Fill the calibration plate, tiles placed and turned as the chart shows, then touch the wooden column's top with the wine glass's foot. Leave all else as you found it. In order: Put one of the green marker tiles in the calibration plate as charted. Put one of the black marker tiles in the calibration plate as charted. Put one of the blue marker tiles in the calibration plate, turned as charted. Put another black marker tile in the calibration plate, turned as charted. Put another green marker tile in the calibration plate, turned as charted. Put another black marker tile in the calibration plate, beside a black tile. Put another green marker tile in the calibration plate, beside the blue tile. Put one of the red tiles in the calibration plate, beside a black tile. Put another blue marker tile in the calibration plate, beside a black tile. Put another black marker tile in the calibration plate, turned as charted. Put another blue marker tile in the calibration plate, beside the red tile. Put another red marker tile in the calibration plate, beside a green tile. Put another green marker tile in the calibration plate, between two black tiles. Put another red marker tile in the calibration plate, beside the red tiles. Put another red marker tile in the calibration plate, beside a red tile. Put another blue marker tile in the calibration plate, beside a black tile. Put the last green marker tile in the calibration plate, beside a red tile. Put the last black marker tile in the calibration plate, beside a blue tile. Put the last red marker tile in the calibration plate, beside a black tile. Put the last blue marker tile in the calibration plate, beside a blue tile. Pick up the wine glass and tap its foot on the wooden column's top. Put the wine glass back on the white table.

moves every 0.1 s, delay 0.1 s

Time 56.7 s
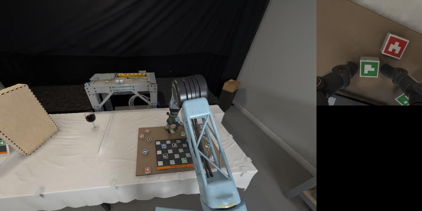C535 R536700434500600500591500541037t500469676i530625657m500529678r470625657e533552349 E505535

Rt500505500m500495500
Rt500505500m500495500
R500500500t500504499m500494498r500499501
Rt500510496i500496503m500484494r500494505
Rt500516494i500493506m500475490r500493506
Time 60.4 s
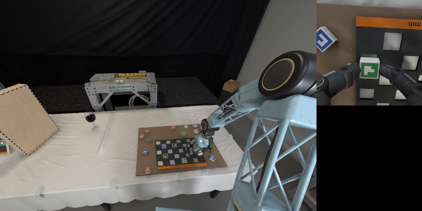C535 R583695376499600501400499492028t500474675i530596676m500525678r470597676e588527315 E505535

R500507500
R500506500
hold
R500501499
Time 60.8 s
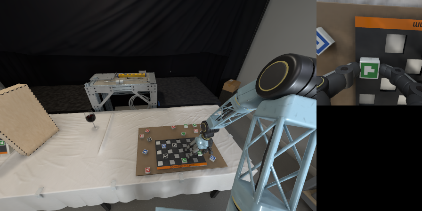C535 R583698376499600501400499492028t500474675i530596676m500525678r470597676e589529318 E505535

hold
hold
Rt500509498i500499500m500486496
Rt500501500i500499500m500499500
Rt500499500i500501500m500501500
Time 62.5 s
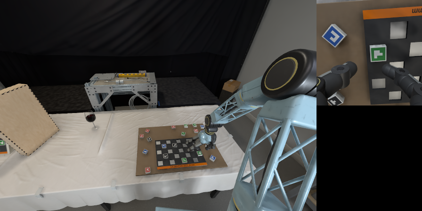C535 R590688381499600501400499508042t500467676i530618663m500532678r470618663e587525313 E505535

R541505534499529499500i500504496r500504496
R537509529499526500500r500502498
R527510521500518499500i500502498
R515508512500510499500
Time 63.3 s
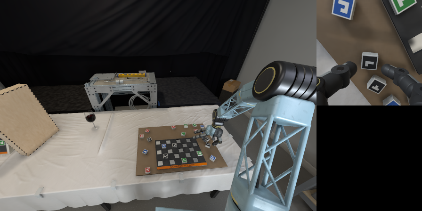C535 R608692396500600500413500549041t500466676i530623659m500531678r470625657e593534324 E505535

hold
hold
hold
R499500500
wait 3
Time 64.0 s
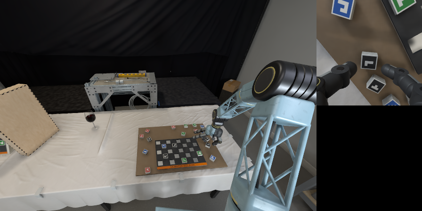C535 R607692396500600500413500549041t500466676i530623658m500531678r470625657e592534324 E505535

R501508500500502500500
R501516500500504500500
R501520500500504500500
R500517500t500502500i500502498m500498500
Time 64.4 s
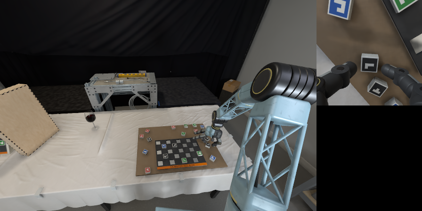C535 R608696396500600500415500552041t500466676i530623658m500531678r470625657e593535325 E505535

R500511500t500505500m500495500
R500507500t500505500m500495500
R500503500500500500500t500505500i500502498m500495500
Rt500505500m500495500
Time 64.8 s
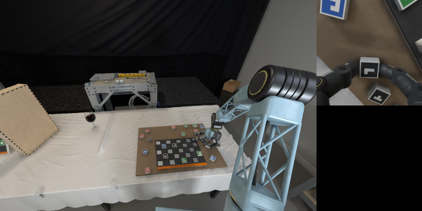C535 R608700396500600500415500553033t500470676i530622659m500527678r470625657e594538328 E505535

Rt500501500m500499500
Rt500506498i500501499m500490497r500498501
Rt500513495i500498502m500480492r500495504
Rt500518493i500494505m500473489r500493506
Rt500517494i500492506r500492506
R500495500i500492506r500492506
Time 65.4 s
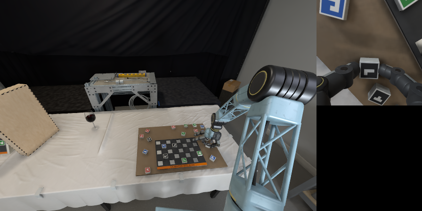C535 R608700396500600500415500553028t500473675i530619662m500525678r470620661e594538329 E505535

R500485500i500494504r500492506
R495476501500505500500i500498501r500492505
R487473502500515500500r500492505
R477478504500527500500i500503498r500492505
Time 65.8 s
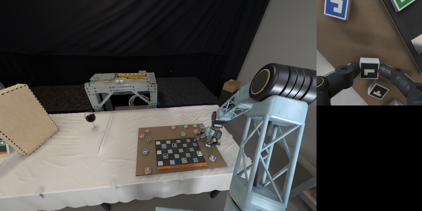C535 R606694396500600500418500557028t500473675i530605672m500525678r470609669e590534325 E505535

R468486506500538500500r500492505
R462494506499545500500i500504497r500492504
R460499507499547500500
R460500506500547500500
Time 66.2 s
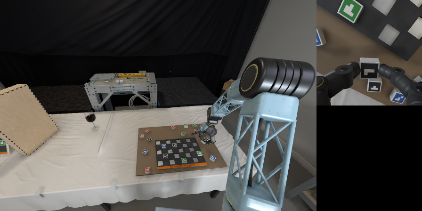C535 R596689398500600500451500587028t500473675i530605672m500525678r470600674e579531326 E505535

R461500507500546500500r500497501
R461499506500546500500
R462500507500545500500
R462500506500544500500
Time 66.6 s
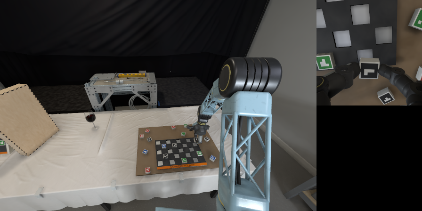C535 R580689401500600500514500599028t500473675i530602674m500525678r470596676e563531329 E505535

R462500507501544500500
R462500506501545500500
R462500506500545500500
R463500506500543500500
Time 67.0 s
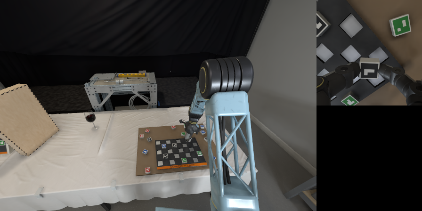C535 R563689404500600501575499566028t500473675i530602674m500525678r470595676e544532330 E505535

R466502506500540500500
R471503505500534500500
R478504504500526500500
R485504503501518499500
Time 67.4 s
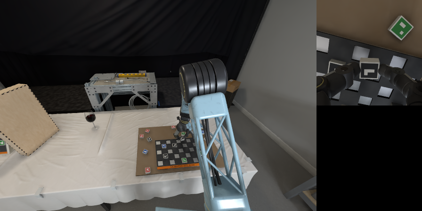C535 R550690406500600500598500520028t500473675i530602674m500525678r470595676e531535331 E505535

R492503501501509500500e494502501
R498501500500503500500e501500500
hold
hold
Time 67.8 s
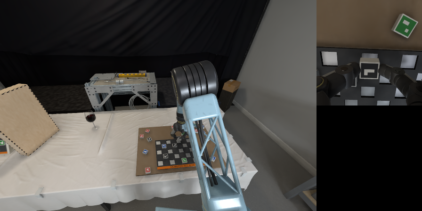C535 R547691407501600501600499508028t500473675i530602674m500525678r470595676e529536331 E505535

R499507500
R500514499
R499516499500500499500
R499511499
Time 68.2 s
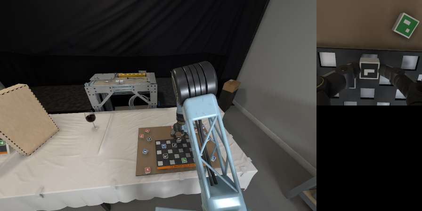C535 R547693407501600501600499508028t500473675i530602674m500525678r470595676e529537333 E505535

R500508500
R501506500
R500503500
hold
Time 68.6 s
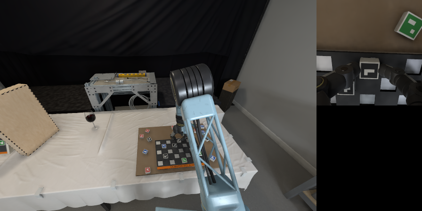C535 R547697407501600501600498508028t500474675i530602674m500525678r470595676e528539335 E505535

hold
R500501500t500512496i500505497m500480493
Rt500504499i500502499m500493498
Rt500499500i500501500m500500501
Ri500499501m500501500
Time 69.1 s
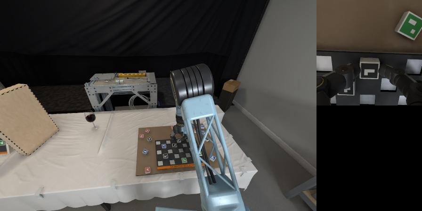C535 R547697407501600501600499508028t500474675i530603673m500525678r470595676e529539335 E505535

Rt500498500
Rm500500499
Rt500497500i500504497m500501499r500505497
hold
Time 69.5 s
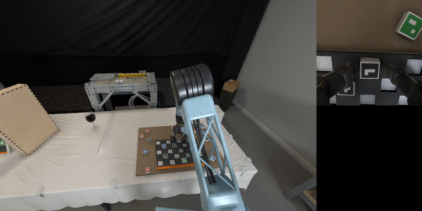C535 R547697407501600501600499508032t500472675i530601675m500528678r470595676e528539335 E505535

R500499500t500496501m500501500
R500491500t500494501m500503500
R502482502i500507496r500503499
R511476511500499500500t500497500i500516490r500510495
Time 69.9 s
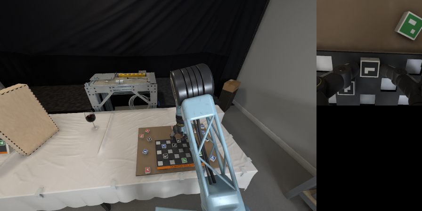C535 R547696406501600501600499508036t500469675i530600675m500529678r470600673e528539334 E505535

R522478522t500499500i500512492r500513492
R536485536500498501500i500514489r500515490
R546492545500498501500i500508494r500512491
R551498551499497501500i500508494r500509494
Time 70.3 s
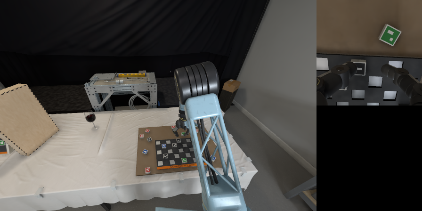C535 R555688415501600501600499509041t500466676i530612668m500531678r470613666e533538335 E505535

R551500552500497500500r500506495
R551500551500497500500i500505496r500504497
R550501549501498500500i500505495r500503498
R546505546501498501500i500505495
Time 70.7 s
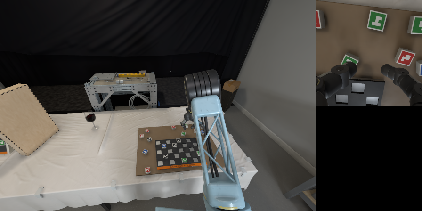C535 R575687435501600500599500513041t500466676i530619662m500531678r470622659e544549348 E505535

R539509540501498500500i500505496
R531511531501498500500i500503497
R521510521i500505496r500502498
R511506511
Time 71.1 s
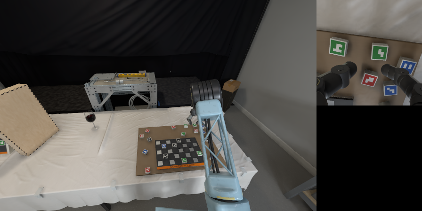C535 R592690450500600499599500516041t500466676i530622659m500531678r470623659e555562359 E505535

R503502504
hold
hold
hold
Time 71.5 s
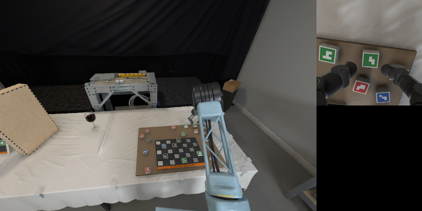C535 R595692453500600500599500516041t500466676i530625657m500531678r470623659e557565361 E505535

R500508501500502500500
R501516503500503500500
R501520503
R500516502500501500500t500501500m500499500r500502498
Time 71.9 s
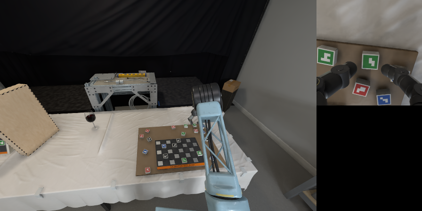C535 R595696454500600500599500514041t500466676i530625657m500531678r470623659e557568362 E505535

R500511499t500504500m500496500
R500507500
R500503500t500504500m500496500
Rt500504500m500496500
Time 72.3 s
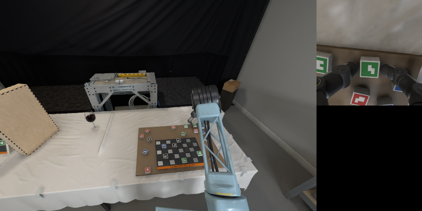C535 R595700454500600500599500514036t500469676i530625657m500528678r470622659e557570363 E505535

Rt500504500m500496500
Rt500501500m500501500
Rt500505499i500497502m500492498r500501499
Rt500511496i500493506m500481493r500498502
Rt500516494i500493506m500474490r500494505
R500494500i500492506r500492506
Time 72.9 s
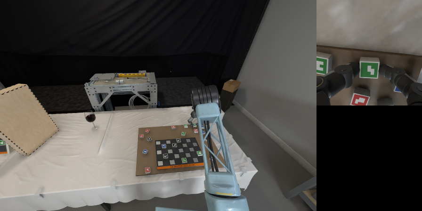C535 R595700454500600500599500514029t500472676i530622659m500525677r470621661e557570364 E505535

R500485500t500516495i500492506m500475491r500492506
R493476496500497500500i500492506r500494504
R481473489500491500500i500492505r500498501
R465478480500484500500i500492505
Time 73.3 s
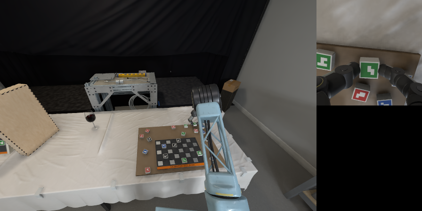C535 R594695454500600500599500515028t500473675i530612667m500524677r470608670e557567362 E505535

R452486472500477500500i500492505r500503498
R444494467500473500500i500492505
R441498466499471500500
R441499465499472500500
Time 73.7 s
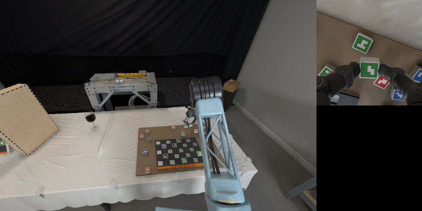C535 R574689442500600501588500547028t500473675i530601674m500524677r470605672e548551350 E505535

R440500466499472500500
R440499466499472500500
R441499466499472500500
R441500466499472500500
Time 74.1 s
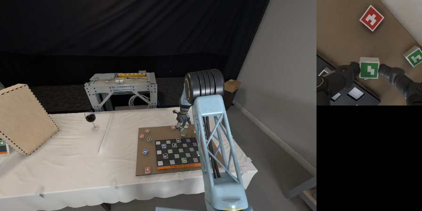C535 R553689431500600501567499574028t500473675i530599675m500524677r470605672e542544344 E505535

R441500465499472500500
R441500466499472501500
R441500466499472501500
R444500468499473500500
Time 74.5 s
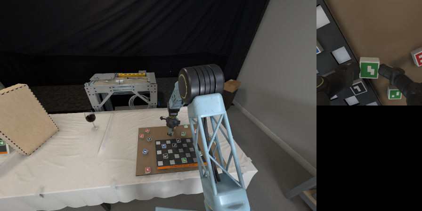C535 R526689416500600500529500596028t500473675i530599675m500524677r470605672e534537334 E505535

R449502471500476500500
R459504476500480500500
R471504482499486501500
R482503489499491501500
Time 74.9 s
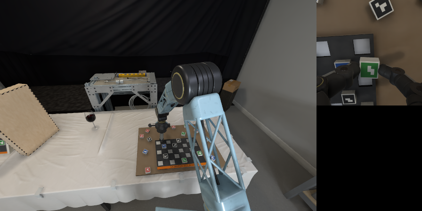C535 R508690406501600501500499600028t500473675i530599675m500524677r470605672e529535331 E505535

R492502496
R498501499500499500500
hold
hold
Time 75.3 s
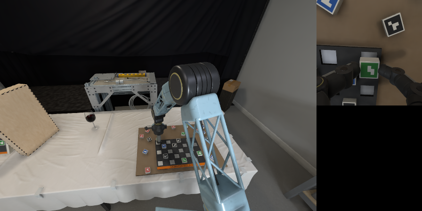C535 R503691403500600500492500600028t500473675i530599675m500524677r470606672e528535330 E505535

R500507499501500500500
R499514499
R499516498501500500500
R500511500
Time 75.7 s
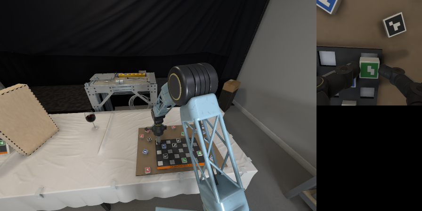C535 R503694403501600501492499600028t500473675i530599675m500524677r470606672e527537332 E505535

R500507500
R500505500
R500503500
hold
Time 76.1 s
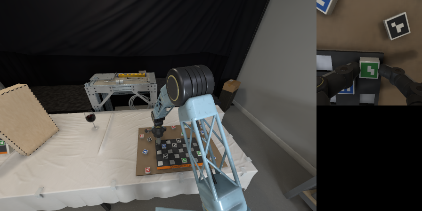C535 R503697403500600501492499600028t500473675i530599675m500524677r470606672e526538333 E505535

hold
Rt500512496m500481493r500502499
Rt500504499m500493498r500501500
Rt500499500m500500501
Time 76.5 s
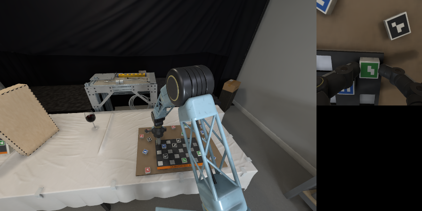C535 R503697403500600501492499600028t500473675i530599675m500525677r470606671e526538333 E505535

Rm500501500
Rt500499500
Rt500499500m500500499
Rt500498500m500500499
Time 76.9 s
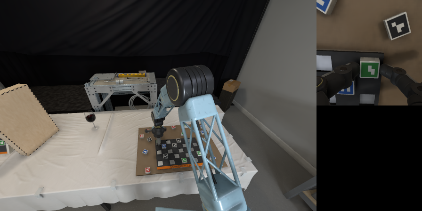C535 R503697403500600501492499600032t500472675i530599675m500527678r470605672e526538333 E505535

hold
R500499500t500497500m500501500
R500491500t500495500m500503500
R499482501500498500500t500496500i500502499r500502499
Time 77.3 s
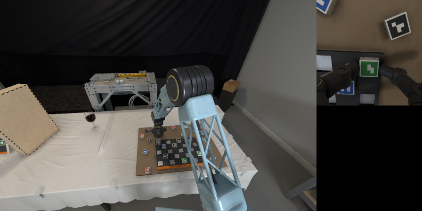C535 R503697403500600501492499600034t500470675i530599675m500528677r470605672e526538333 E505535

R493476509500490500500i500513492r500508494
R485477520500480500500i500519488m500502500r500511492
R475485534500469500500t500500501i500518487m500501501
R469492541499461500500i500511491r500511491
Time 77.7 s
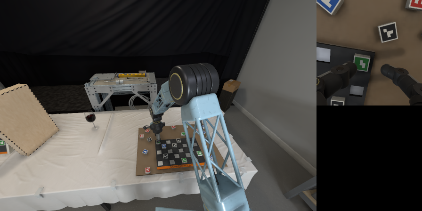C535 R498688410500600502468498595041t500467675i530617664m500531678r470615665e529537333 E505535

R466498546499456500500i500505496r500509492
R467501545499456500500i500509492r500507494
R469505541500460501500
R473509536500466501500i500505496r500502498
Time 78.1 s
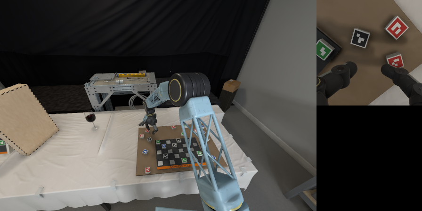C535 R486687426500600500424500565041t500467676i530621661m500531678r470623658e530547343 E505535

R479511527501474500500t500499500i500504496
R486510519501481500500i500503498
R493506510501490500500
hold
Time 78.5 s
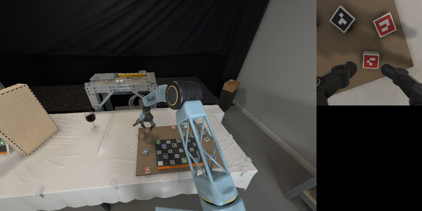C535 R479691436500600500406501535041t500466676i530625656m500531678r470624657e529558353 E505535

hold
hold
hold
R500508499500501501500
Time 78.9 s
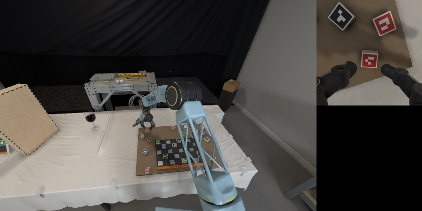C535 R479692436500600500406500535042t500466676i530624658m500531678r470624657e529559353 E505535

R499515498500502501500
R500520499500502500500
R499516500t500502500m500498500
R500512499t500506500m500494500
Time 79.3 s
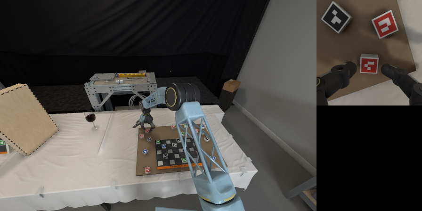C535 R478697436500600500407500537042t500466676i530624658m500531678r470624657e528561355 E505535

R501507500
Rt500506500m500494500
R500500500t500506500m500494500
Rt500504499i500501499m500494498r500499501
Rt500510496i500498502m500484494r500496504
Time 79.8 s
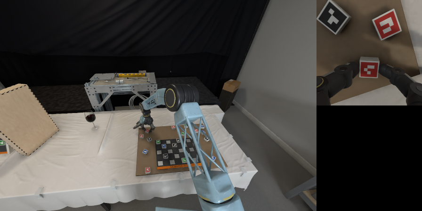C535 R478700436500600500407500537030t500472677i530624658m500526679r470624657e527563356 E505535

Rt500516494i500494505m500475490r500493506
Rt500517493i500491508m500474489r500492506
Rt500517494i500491507m500473489r500492506
R500495500i500492506r500492506
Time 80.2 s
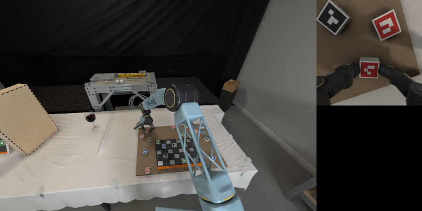C535 R478700436500600500407500537028t500473675i530615665m500525678r470616664e527563356 E505535

R500486500i500494504r500492505
R505477497500505500500r500492505
R514473491500515500500r500492505
R525477483500526500500i500502498r500492505
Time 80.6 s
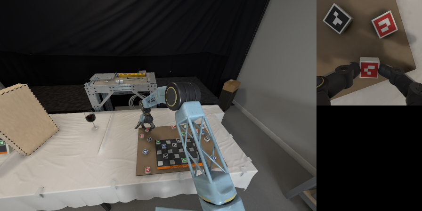C535 R480694435500600500409500541028t500473675i530605672m500525678r470607669e528560354 E505535

R534485476500536500500r500492505e503468475
R539494472499542500500r500492504e502470475
R541499470499544500500
R542499471499544500500
